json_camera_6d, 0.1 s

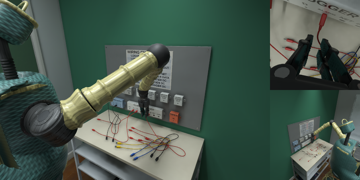R 83 203 1270, 9 90 42, 85 16 -50, 21. Camera 766, -2 -94 -34
{"arm": {"position": [0.083, 0.203, 1.270], "rotation": [0.521, -0.404, 0.752, 0.849, 0.155, -0.505], "gripper": 0.021}}

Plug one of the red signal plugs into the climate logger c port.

{"arm": {"position": [0.056, 0.208, 1.239], "rotation": [0.408, -0.421, 0.810, 0.910, 0.116, -0.398], "gripper": 0.021}}
